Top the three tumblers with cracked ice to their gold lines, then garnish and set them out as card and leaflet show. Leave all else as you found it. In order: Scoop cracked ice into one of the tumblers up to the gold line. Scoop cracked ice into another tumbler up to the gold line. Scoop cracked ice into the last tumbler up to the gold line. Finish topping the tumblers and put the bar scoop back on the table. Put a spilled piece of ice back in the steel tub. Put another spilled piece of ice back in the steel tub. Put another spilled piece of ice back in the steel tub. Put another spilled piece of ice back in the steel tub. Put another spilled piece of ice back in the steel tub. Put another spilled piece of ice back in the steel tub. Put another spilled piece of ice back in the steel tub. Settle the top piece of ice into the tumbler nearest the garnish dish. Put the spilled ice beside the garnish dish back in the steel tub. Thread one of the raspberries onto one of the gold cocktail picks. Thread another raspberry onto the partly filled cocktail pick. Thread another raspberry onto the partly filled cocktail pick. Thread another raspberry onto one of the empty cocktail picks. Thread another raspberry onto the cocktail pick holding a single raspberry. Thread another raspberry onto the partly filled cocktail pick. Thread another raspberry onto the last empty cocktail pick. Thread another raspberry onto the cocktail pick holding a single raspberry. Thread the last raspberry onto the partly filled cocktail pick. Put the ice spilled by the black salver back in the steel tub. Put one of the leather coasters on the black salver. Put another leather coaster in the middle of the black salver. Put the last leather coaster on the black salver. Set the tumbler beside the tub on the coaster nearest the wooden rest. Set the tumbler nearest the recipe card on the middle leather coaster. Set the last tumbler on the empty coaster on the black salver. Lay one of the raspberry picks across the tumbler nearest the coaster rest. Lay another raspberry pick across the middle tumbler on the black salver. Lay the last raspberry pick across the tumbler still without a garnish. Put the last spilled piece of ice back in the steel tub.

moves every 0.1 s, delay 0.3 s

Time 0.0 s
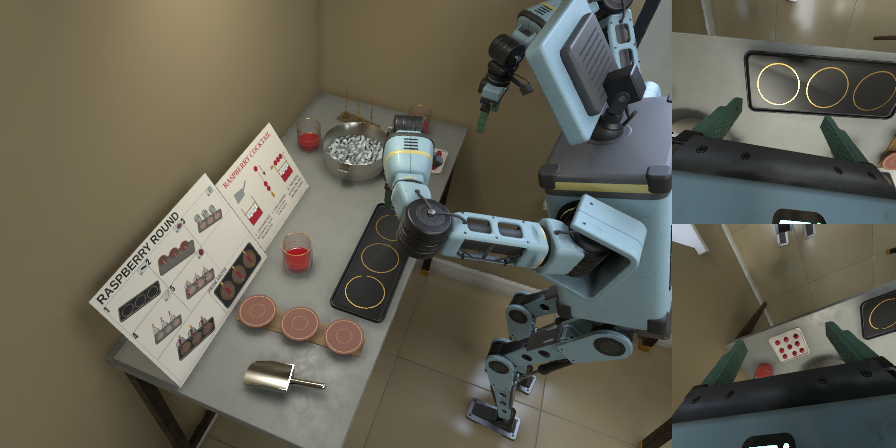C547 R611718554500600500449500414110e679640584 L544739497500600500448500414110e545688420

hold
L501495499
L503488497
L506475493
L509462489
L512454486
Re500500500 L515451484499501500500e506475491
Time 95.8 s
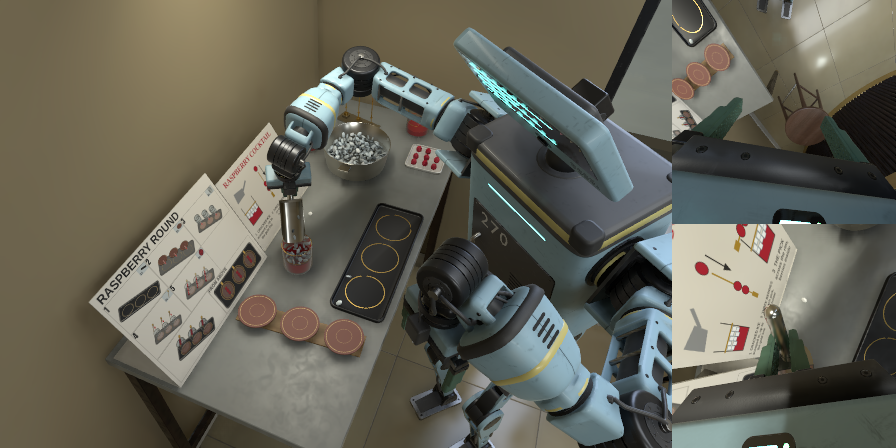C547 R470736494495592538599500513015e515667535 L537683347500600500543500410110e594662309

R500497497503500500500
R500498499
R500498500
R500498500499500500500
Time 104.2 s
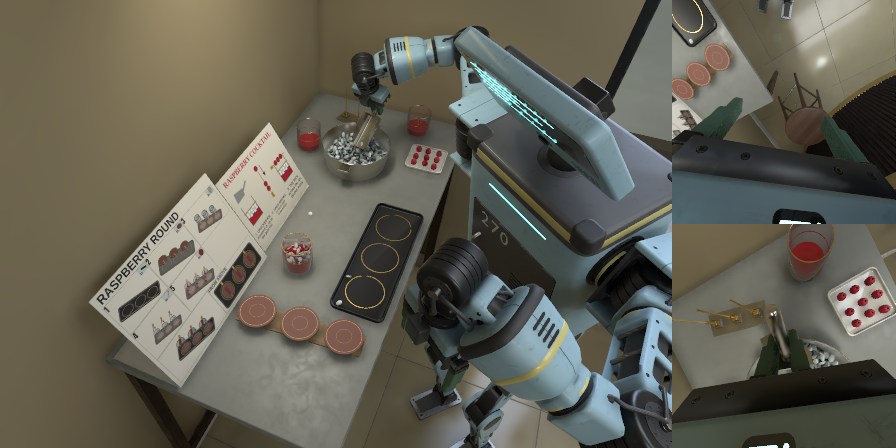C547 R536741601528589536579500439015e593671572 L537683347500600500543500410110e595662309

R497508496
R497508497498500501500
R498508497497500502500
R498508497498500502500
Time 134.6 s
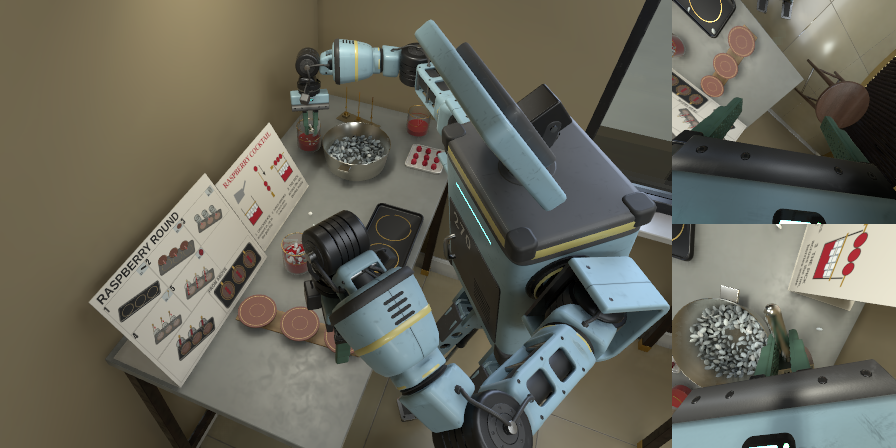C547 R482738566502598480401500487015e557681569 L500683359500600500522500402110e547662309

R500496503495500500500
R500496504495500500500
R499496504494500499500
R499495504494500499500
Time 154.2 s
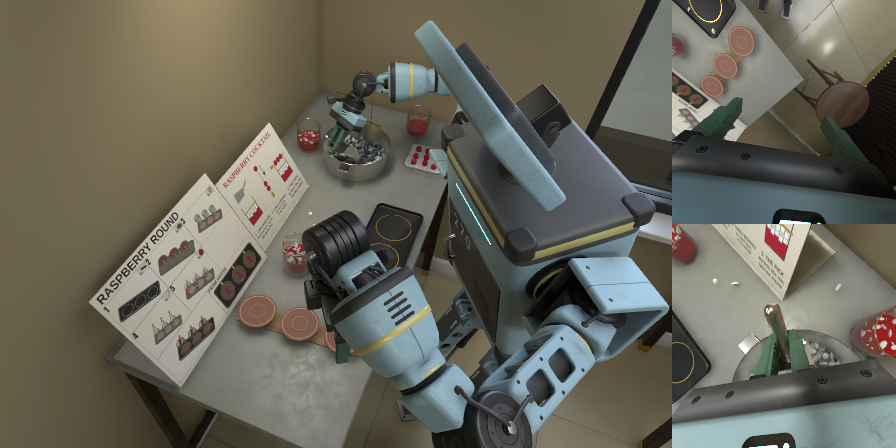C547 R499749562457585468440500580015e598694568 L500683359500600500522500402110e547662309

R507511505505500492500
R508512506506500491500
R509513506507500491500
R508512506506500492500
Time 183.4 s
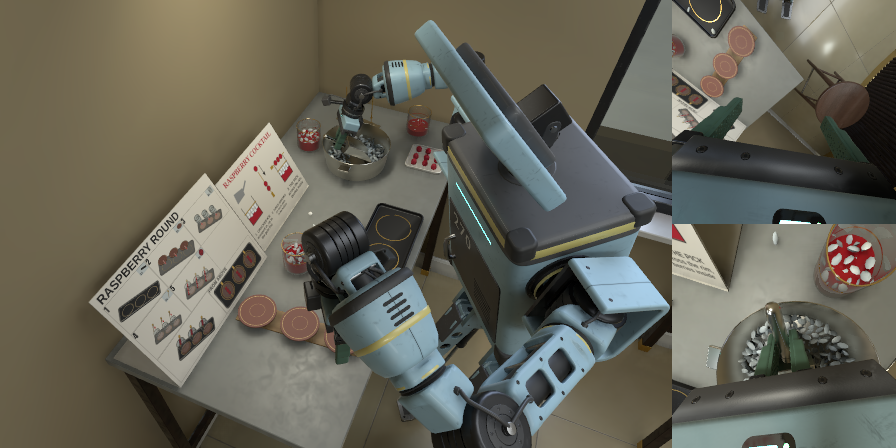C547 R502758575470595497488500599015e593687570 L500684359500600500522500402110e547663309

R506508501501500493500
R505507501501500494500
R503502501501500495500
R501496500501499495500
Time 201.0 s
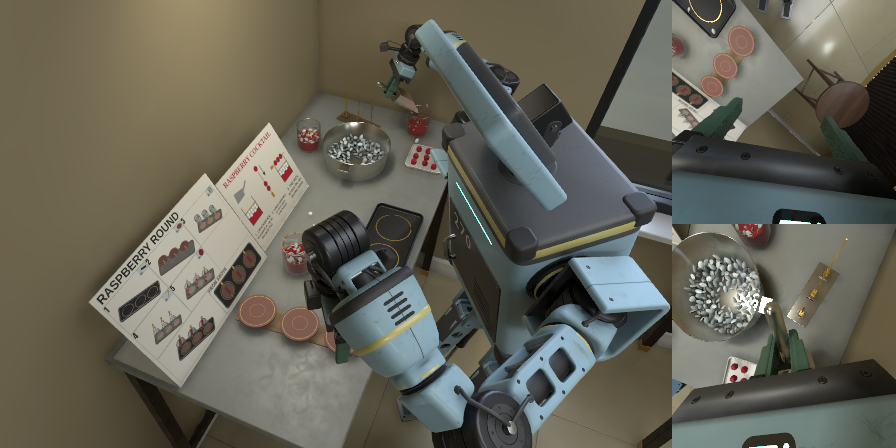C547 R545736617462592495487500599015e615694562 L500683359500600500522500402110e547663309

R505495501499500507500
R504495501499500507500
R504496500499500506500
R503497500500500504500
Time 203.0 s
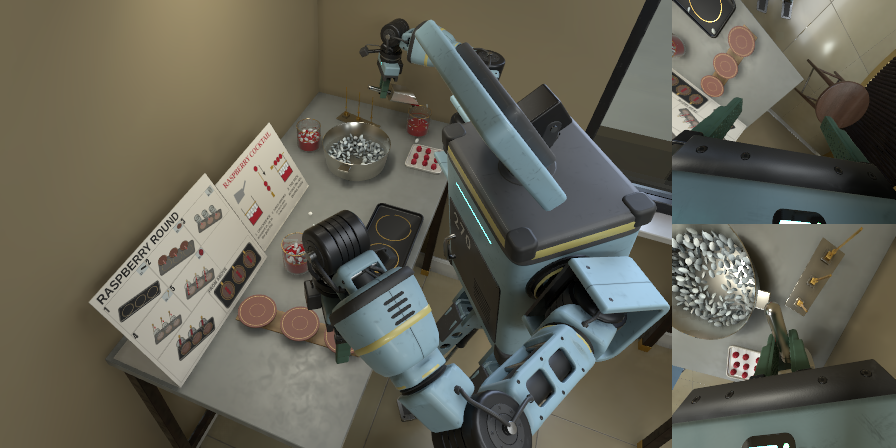C547 R540736616493600499488500599015e603684568 L500683359500600500522500402110e547662309

R464500478500518497500e473502504
R462500477500518498500e472503503
R462499477500518499500e472501502
R465498478500517500500
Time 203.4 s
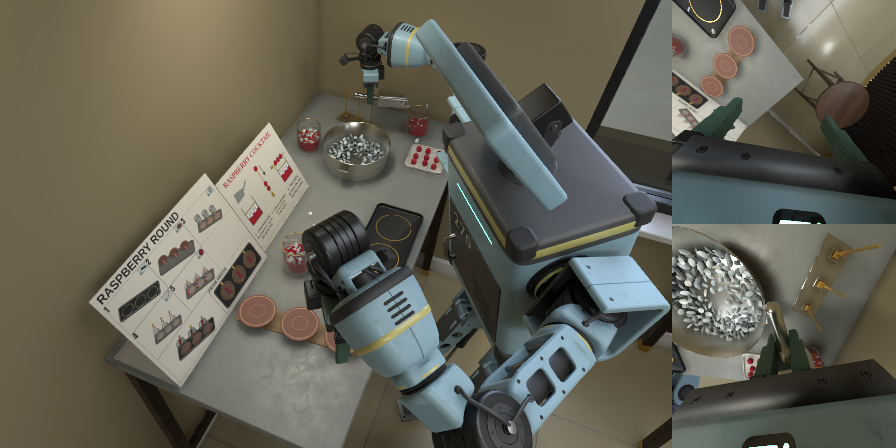C547 R528738610507600500504499600015e590681571 L500683359500600500522500402110e547662309

R468495479501514503500
R476490481503508508500
R484485484505504513500
R489481485506502516500
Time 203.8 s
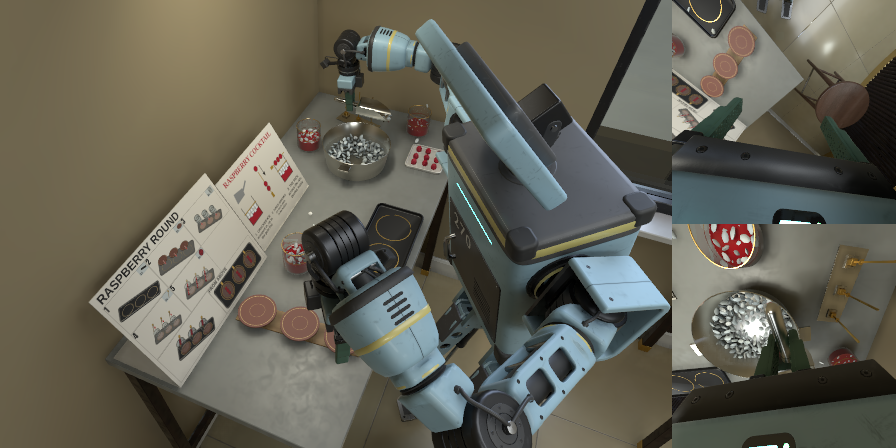C547 R512739600508600498531499595015e578682572 L499683359500600500522500402110e547663309

R489480485506500517500e526507498
R489480485507500517500
R489481486506500516500
R492485489505500512500
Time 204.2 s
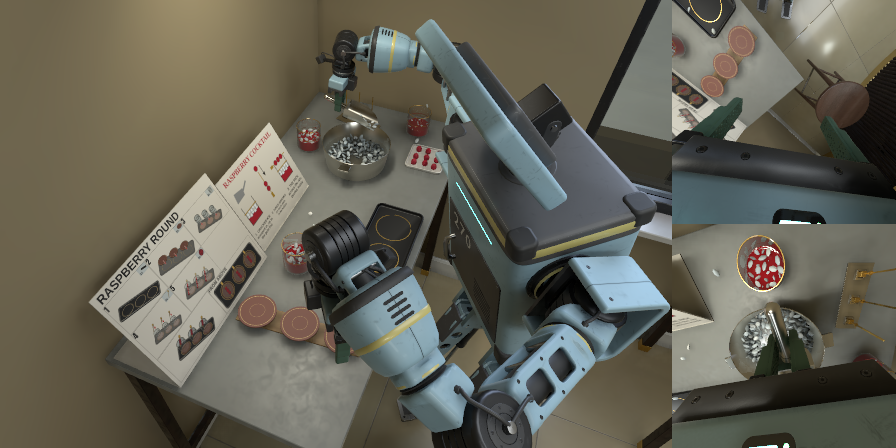C547 R503733592490599505539499592015e583682571 L500683359500600500522500402110e547662309

R495490493503500508500
R498494496501500504500
R499498499500500502500
hold
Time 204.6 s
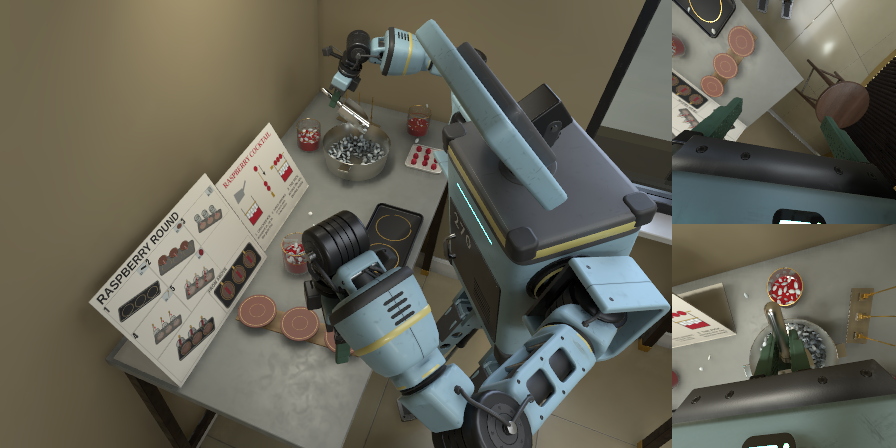C547 R499725586467593515539499592015e592684570 L500683359500600500522500402110e547663309

hold
hold
hold
hold
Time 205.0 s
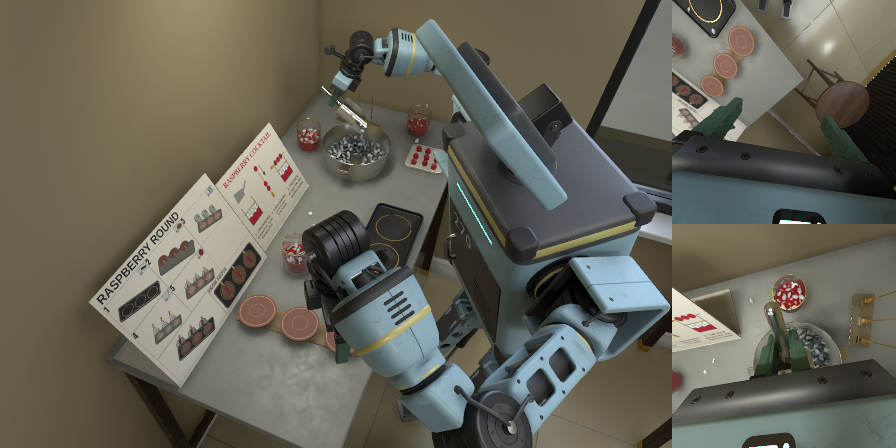C547 R498723585463592516539500592015e594684570 L500683359500600500522500402110e547663309

hold
hold
R500501496499502498500
R500503491498504495500
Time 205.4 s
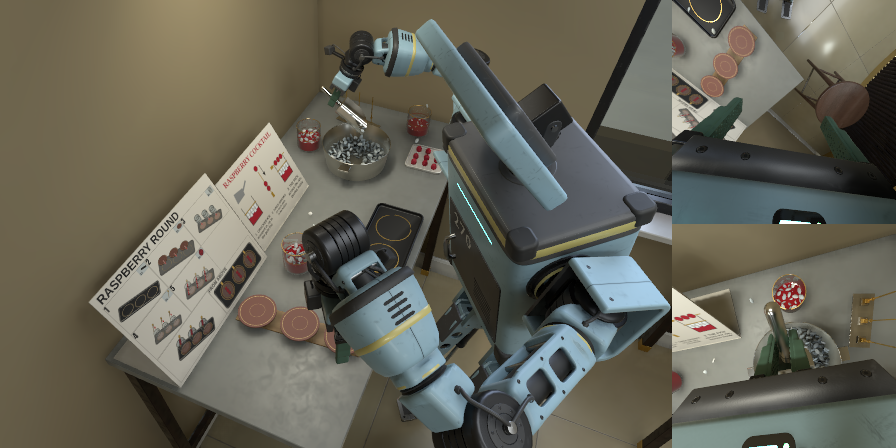C547 R498723585463592516539500592015e594684570 L500683359500600500522500402110e547662309

R500506484497506491500
R500509478495508489500
R500510474494510488500e477498503
R500511473493511487500e475499502
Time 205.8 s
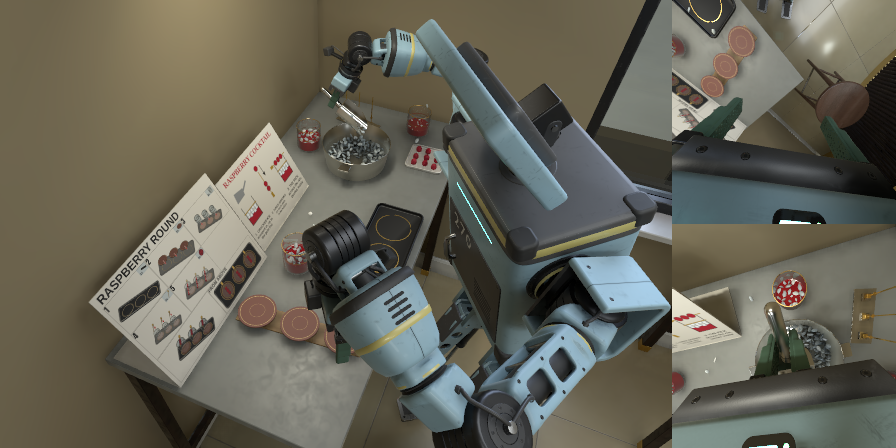C547 R498724584465592515541500591015e592684570 L500683359500600500522500402110e547662309

R500510472492511487500e473498501
R500511472491510487500
R499508471491510489500
R500509471491511489500
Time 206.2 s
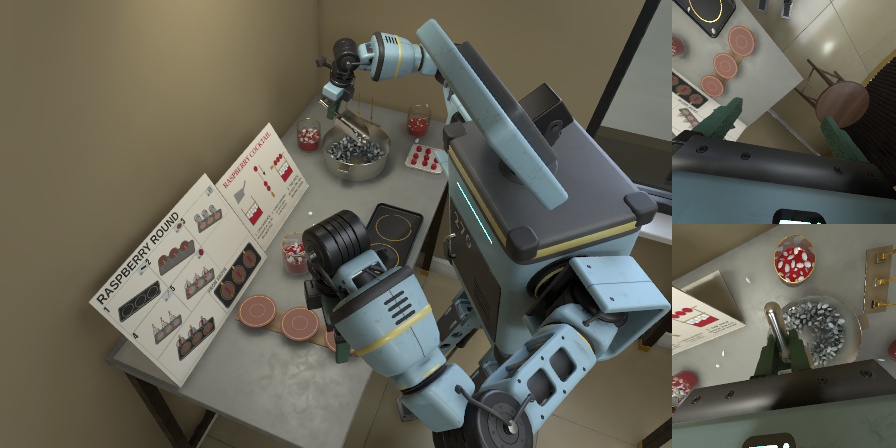C547 R498728573485598510554500584015e582682571 L500683359500600500522500402110e547662309

R499510471490511489500
R498509471489510489500
R498509471489510490500
R498509471489511491500
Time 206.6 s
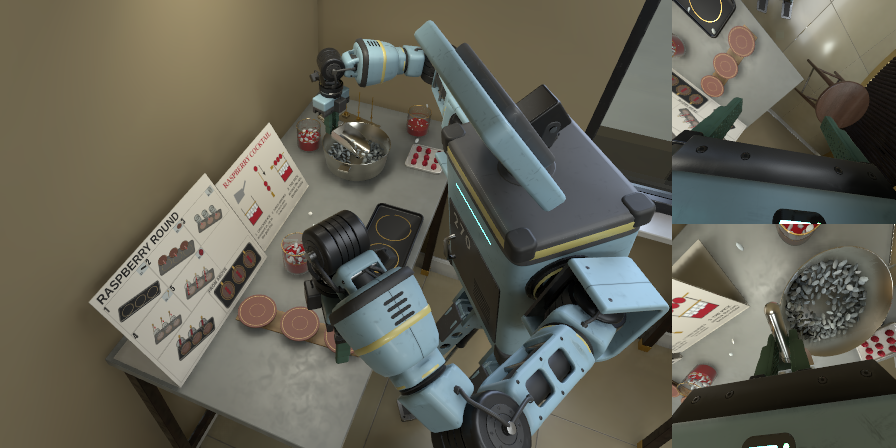C547 R498733560503600497568500574015e572681571 L500683359500600500522500402110e547663309

R498508471489511491500
R498508471488511491500
R497508470487510492500
R496508470487510493500
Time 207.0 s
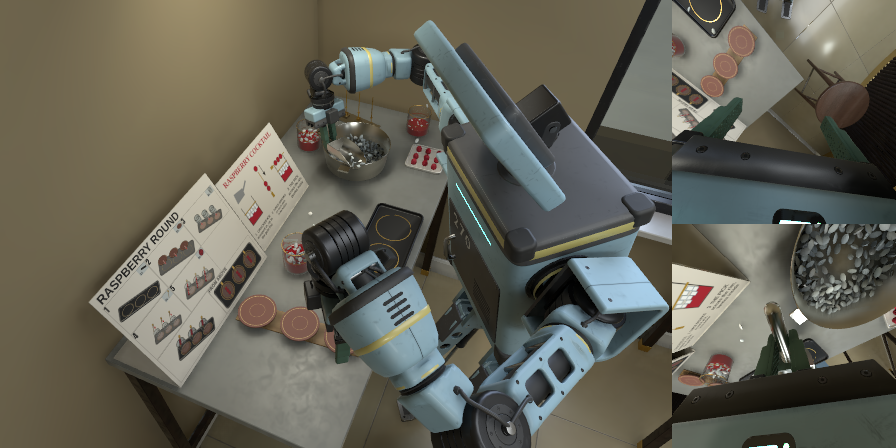C547 R497738547517596479579500562015e564681570 L500683359500600500522500402110e547663309

R497508470487511494500
R497507471487511494500
R496507471487511494500
R495507471486511495500
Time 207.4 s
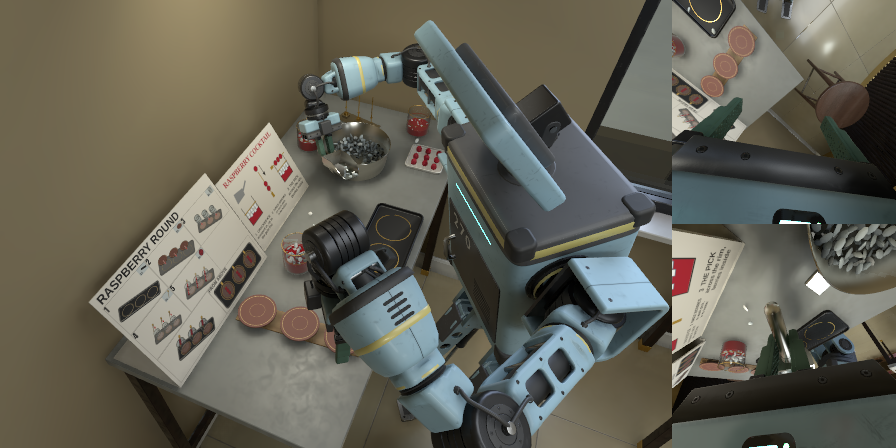C547 R496742534523588459588499548015e558682569 L500683359500600500522500402110e547663309

R495508471486511496500
R495507471486510496500
R495506472486510497500
R495506475487510498500
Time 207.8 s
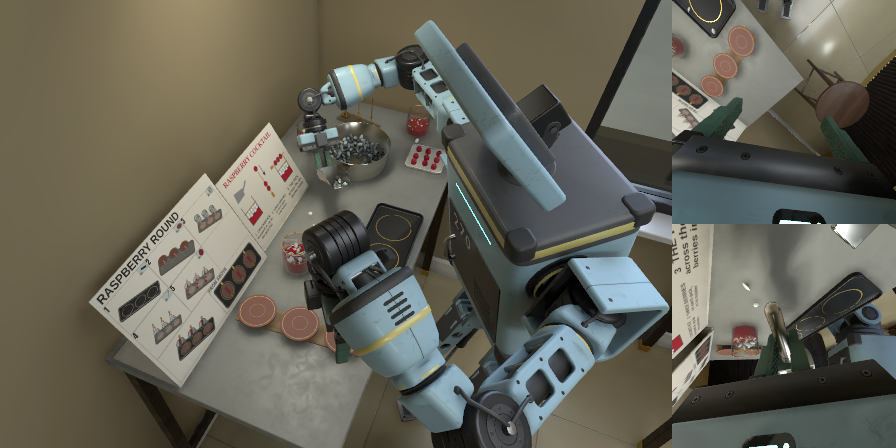C547 R494745520522575438595499532015e555683568 L500683359500600500522500402110e547663309

R497505481490507498500
R498502488494504499500
R499501495497502500500
R500500499499501500500
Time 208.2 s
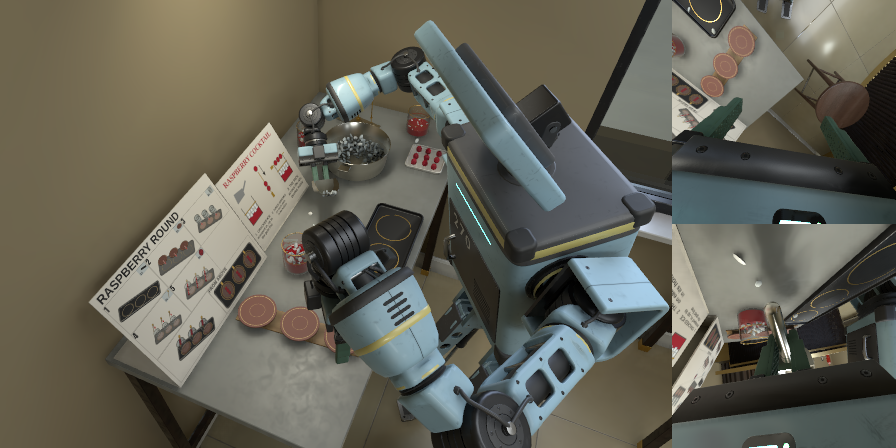C547 R492748508514560421599499517015e553684567 L500683359500600500522500402110e547663309

R500500500
hold
hold
hold
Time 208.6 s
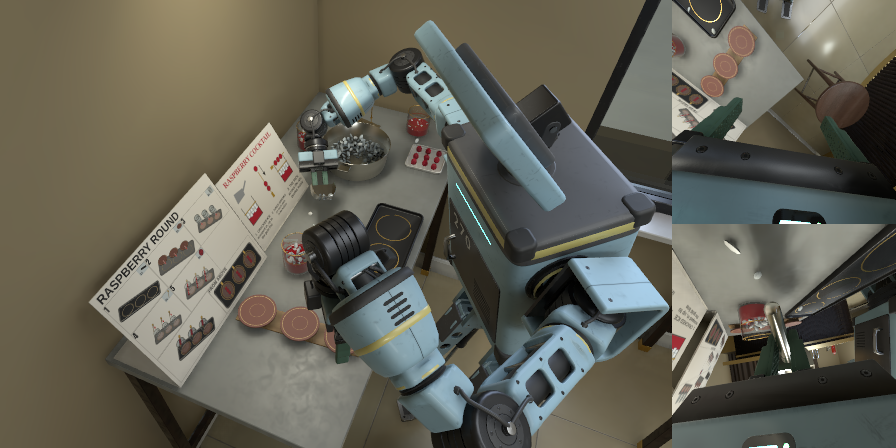C547 R491749505511555417599499513015e552685567 L500683359500600500522500402110e547663309

hold
hold
hold
hold
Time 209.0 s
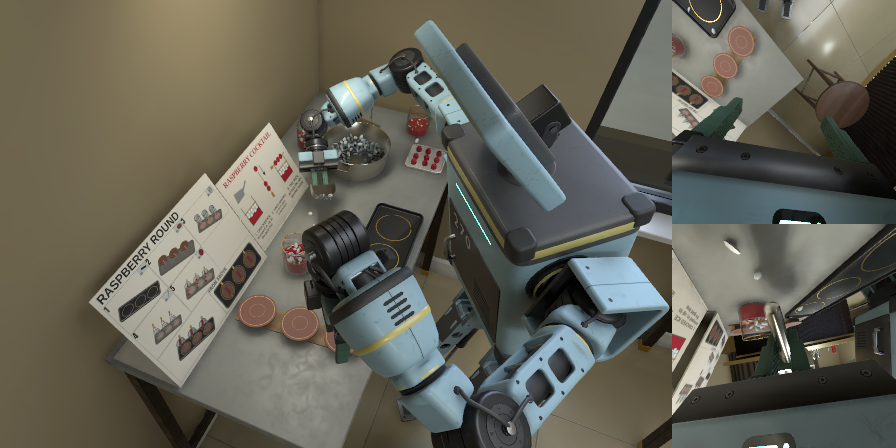C547 R491749505511555418599499513015e552685567 L500683359500600500522500402110e547663309

hold
hold
hold
hold
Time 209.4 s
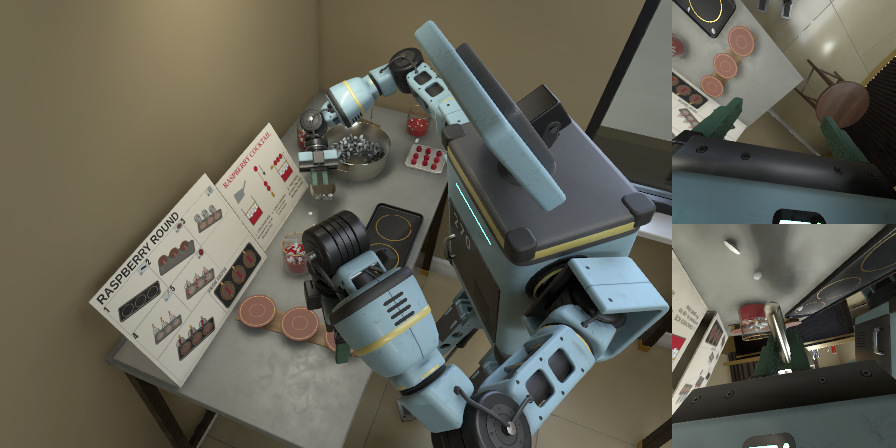C547 R491749505511555418599499513015e552685567 L500683359500600500522500402110e547663309

hold
hold
hold
hold
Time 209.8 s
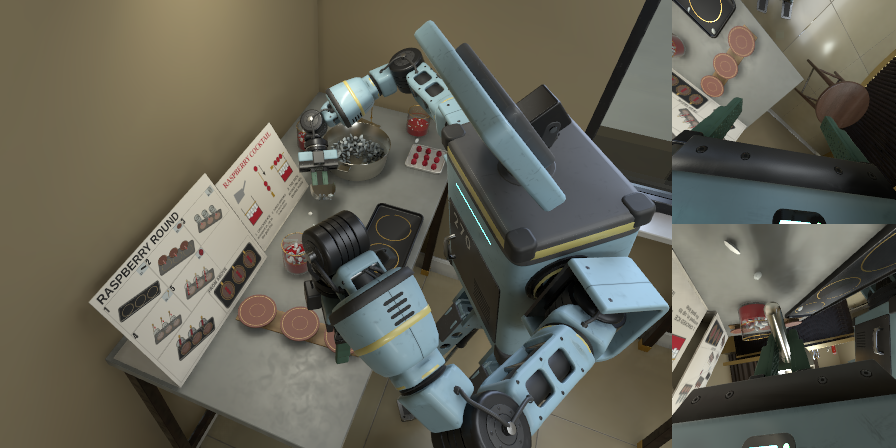C547 R491749505511555418599499513015e552685567 L500683359500600500522500402110e547663309

hold
hold
hold
hold
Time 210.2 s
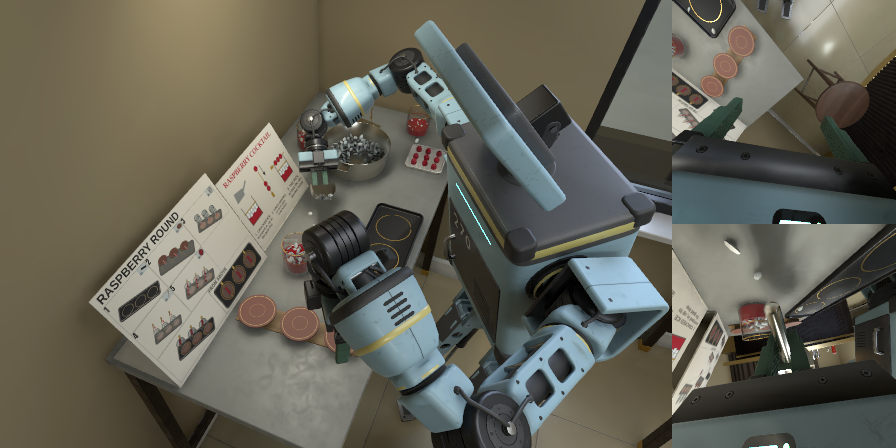C547 R491749505511555418599499513015e552685567 L500683359500600500522500402110e547663309

hold
hold
hold
hold
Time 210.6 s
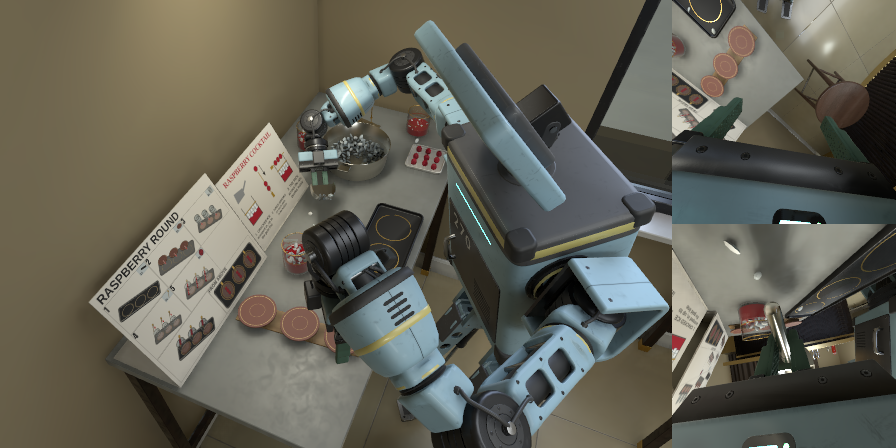C547 R491749505511555418599499513015e552685567 L500683359500600500522500402110e547663309

hold
hold
hold
hold
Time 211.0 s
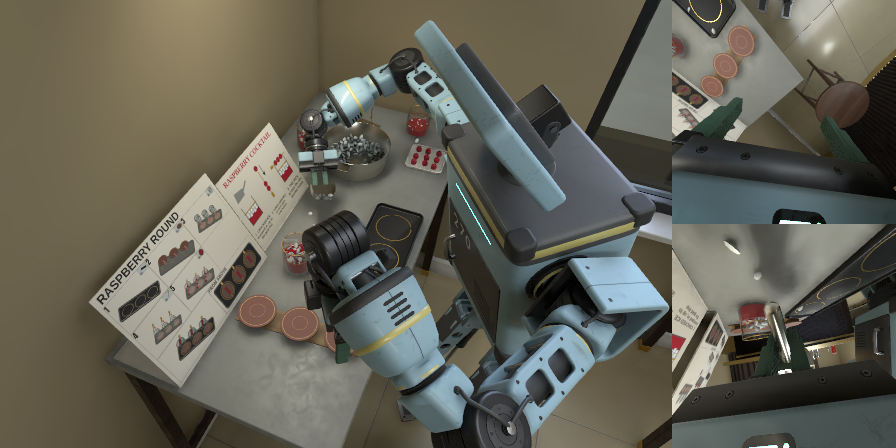C547 R491749505511555418599499513015e552685567 L500683359500600500522500402110e547663309

hold
hold
hold
hold
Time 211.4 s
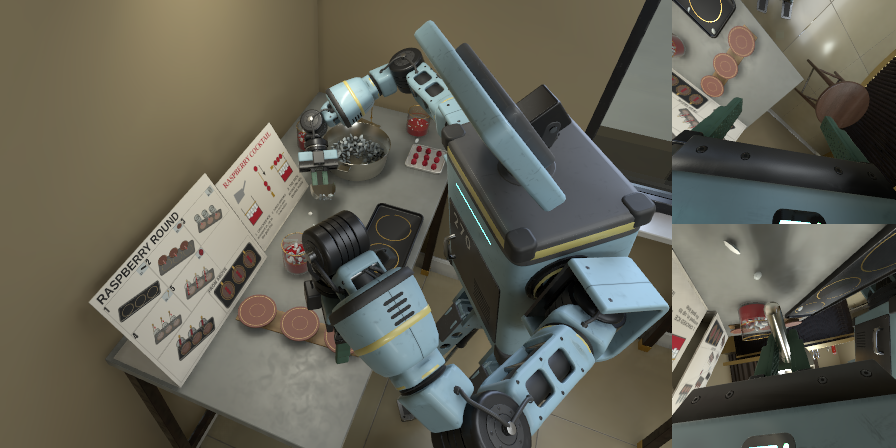C547 R491749505511555418599499513015e552685567 L500683359500600500522500402110e547663309

hold
hold
hold
hold
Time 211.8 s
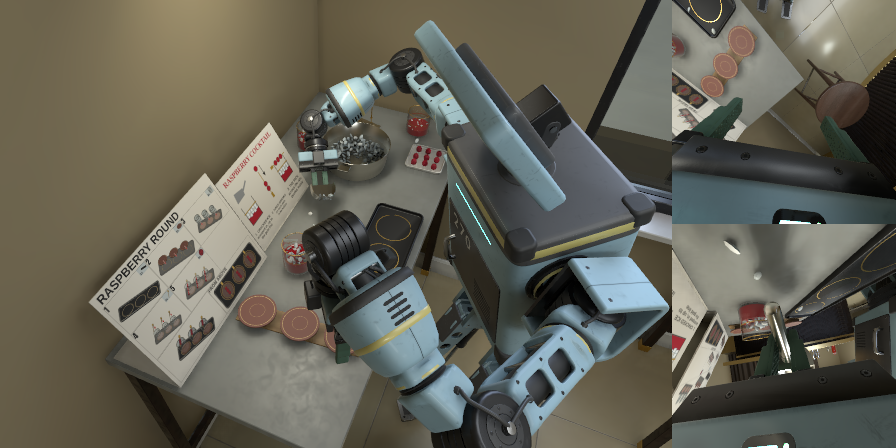C547 R491749505511555418599499513015e552685567 L500683359500600500522500402110e547663309

hold
hold
hold
hold
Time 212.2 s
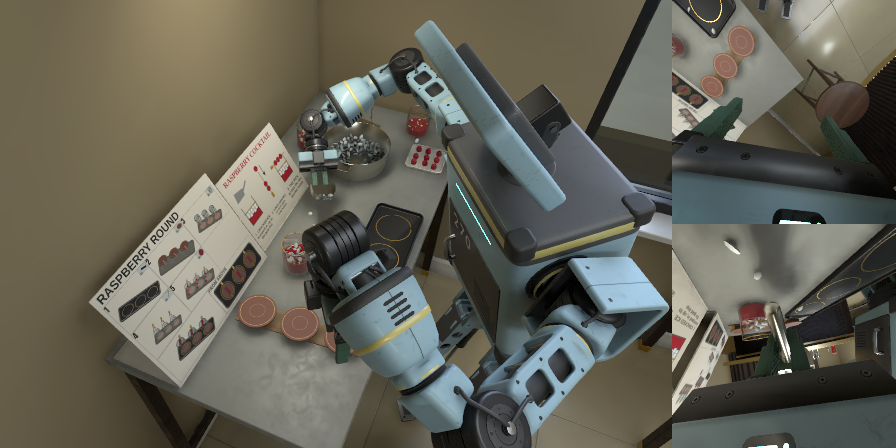C547 R491749505511555418599499513015e552685567 L500683359500600500522500402110e547663309

hold
L499503507500500500474e501491502
L498506516501500500460e501486504
L498510529501500500466e497484510
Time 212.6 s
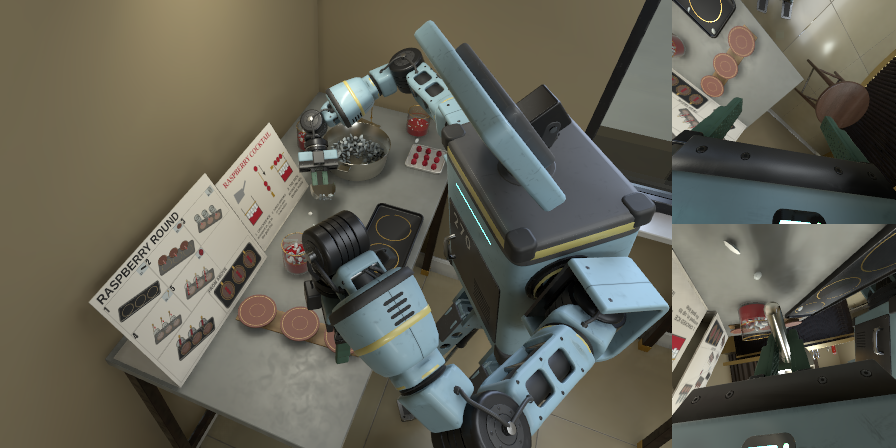C547 R491749505511555418599499513015e552685567 L500683359500600500522500402110e547663309

L498515539502500500468e494484514
L497518545503501501500e489490518
L498519547504501501487e484500521
L498518548505500501500e482506522
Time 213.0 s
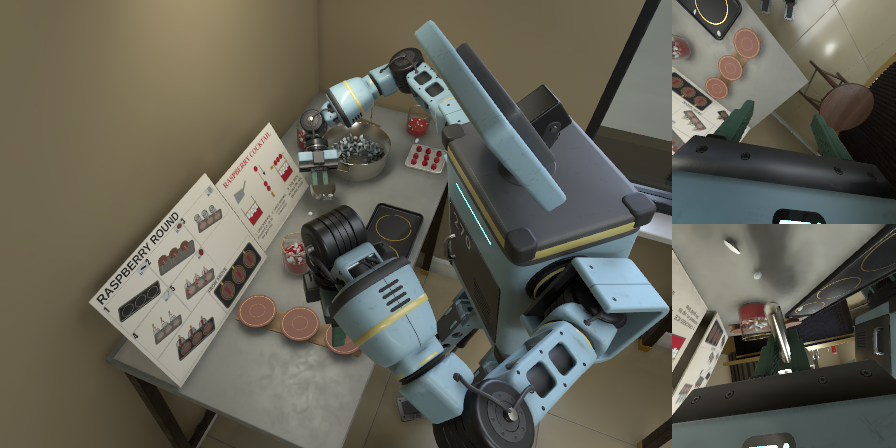C547 R491749505511556418599499513015e552684567 L499686366500600501522501402073e546658311

L498518549506500501492e482507523
L499518549507501502500
L499517549507501502494
L499516550508501502500
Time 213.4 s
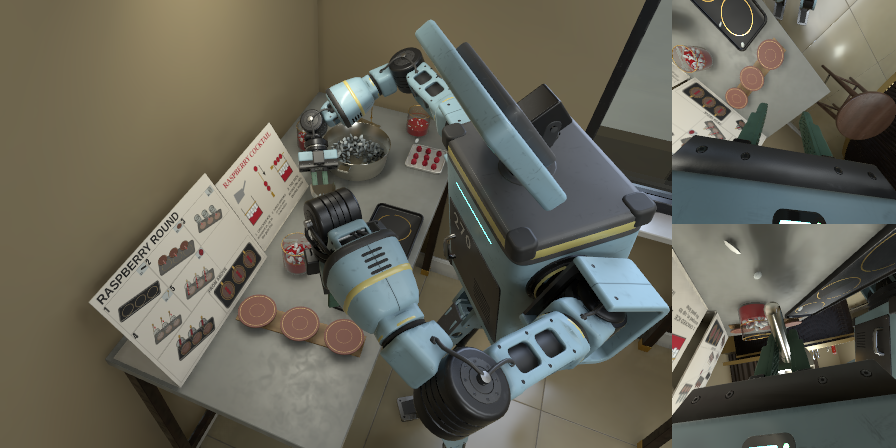C547 R491749505511555418599499513015e552684567 L498694387499600506521506402046e540656321

L498516550509501502500
L498515550510501502500
L498515550511501502500e489513524
L498515551512501502500e490513524
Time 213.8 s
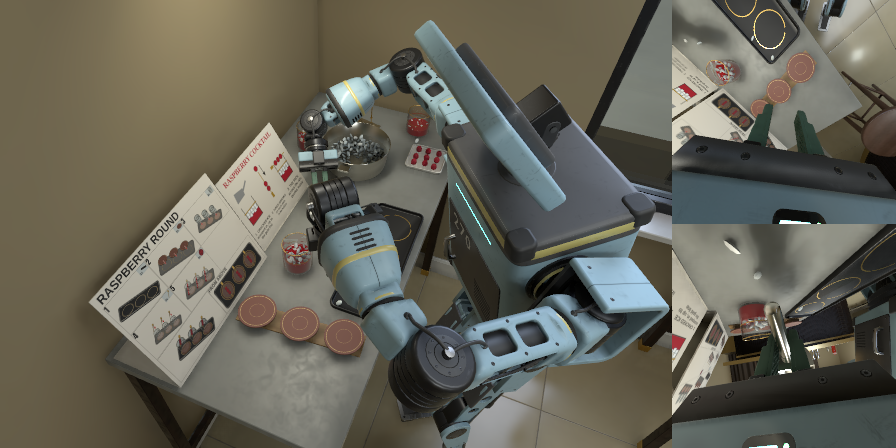C547 R491749505511556418599499513015e552685567 L497702409497599516519517403032e532661331

L498515551512501502500
L498515551513501502500
L498513551514502503500
L498513551515502503500
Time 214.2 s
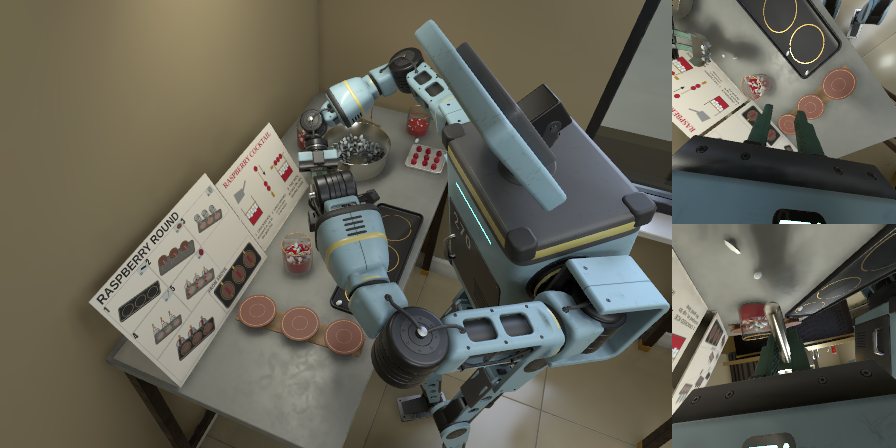C547 R491749505511555418599499513015e552684567 L497709431494595532517532407032e527666343

L498513551516501503500e496523522
L498512549516501503500e497523522
L497511545515502502500e499524521
L498508534512501502500e500521516
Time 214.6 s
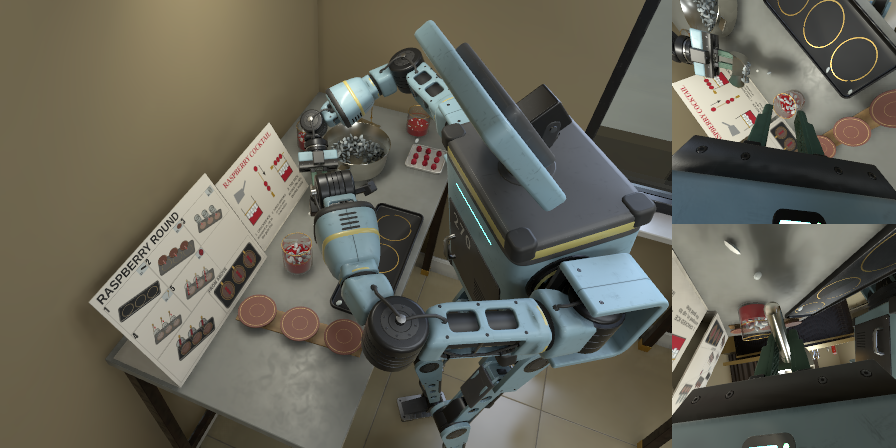C547 R491749505511556418599499513015e552684567 L496715454493586550513551415032e524676354

L498504521508500502500e500513510
L499502509504500501500
hold
hold
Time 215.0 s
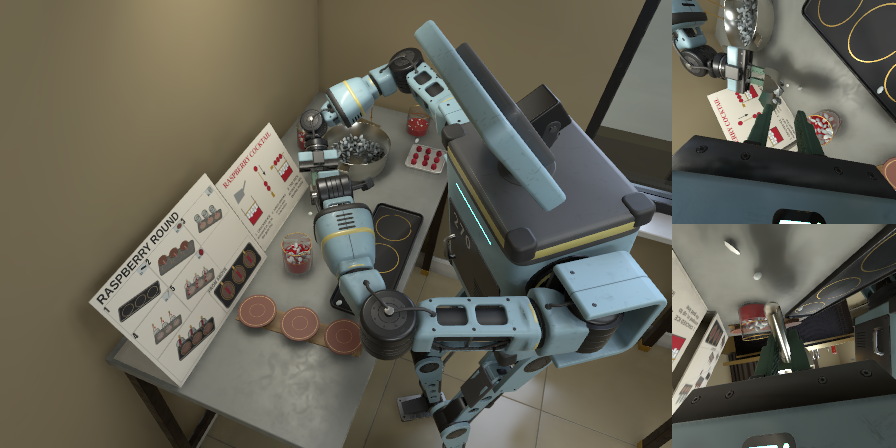C547 R491749505511555418599499513015e552684567 L495720474492573567510568427032e523686363

L499500500
hold
L500500500
hold
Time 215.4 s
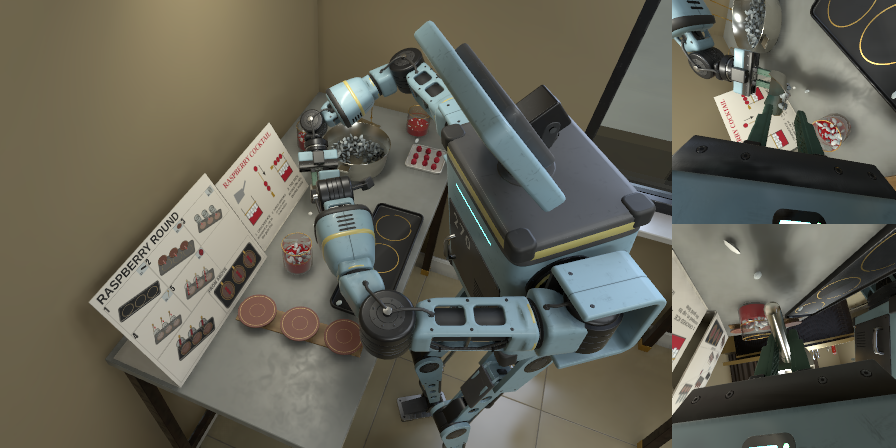C547 R491749505511555418599499513015e552685567 L495720476491571570509570430032e523687364

hold
hold
hold
hold
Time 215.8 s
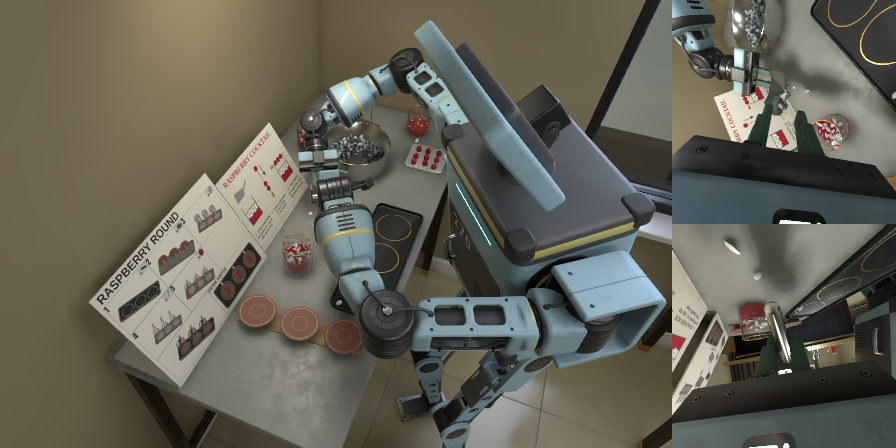C547 R491749505511555418599499513015e552685567 L495720476491571570509570430032e523688364

hold
hold
hold
hold
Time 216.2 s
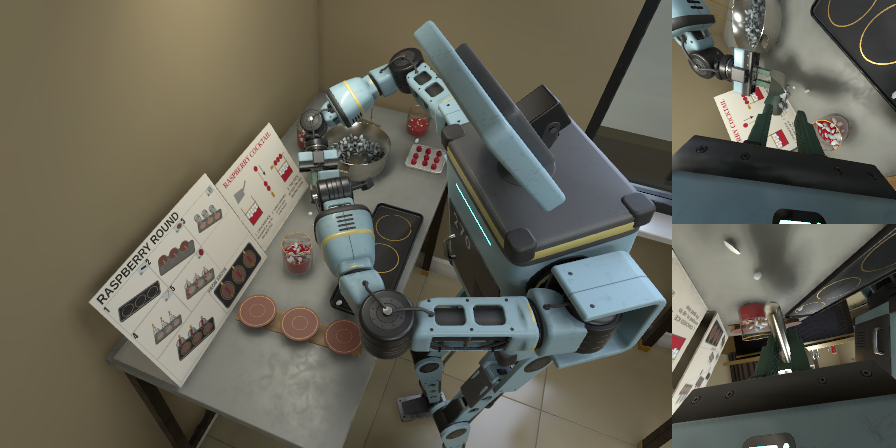C547 R491749505511555418599499513015e552685567 L495720476491571570509570430032e523688364

hold
hold
hold
hold
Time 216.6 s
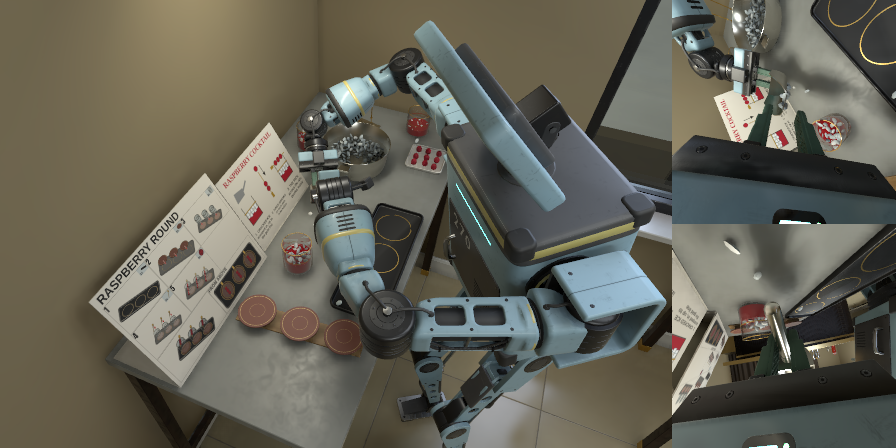C547 R491749505511555418599499513015e552685567 L495720476491571570509570430032e523688364

hold
hold
hold
hold
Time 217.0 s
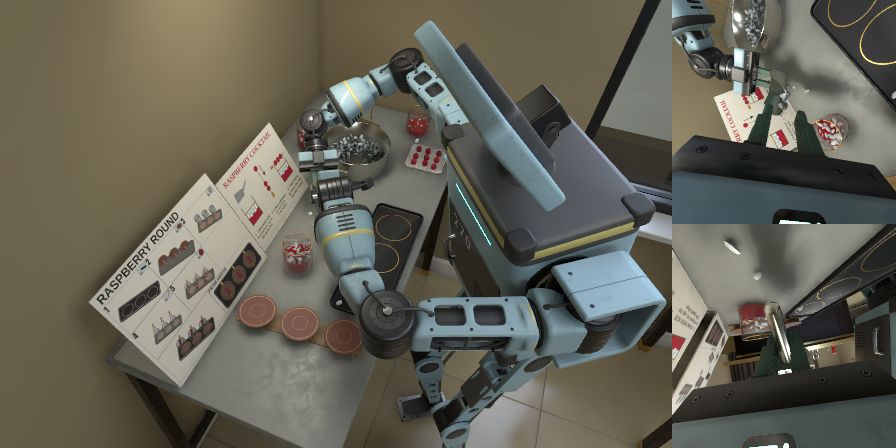C547 R491749505511555418599499513015e552685567 L495720476491571570509570430032e523688364

hold
hold
hold
hold
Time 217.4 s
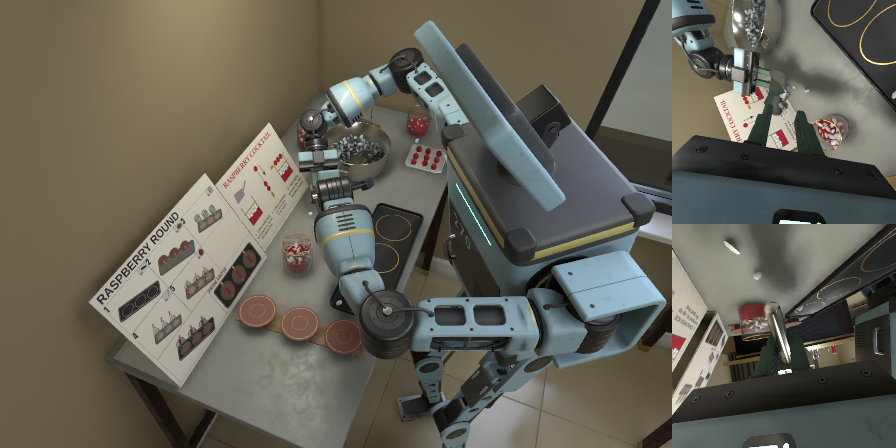C547 R491749505511555418599499513015e552685567 L495720476491571570509570430032e523688364

hold
hold
hold
hold
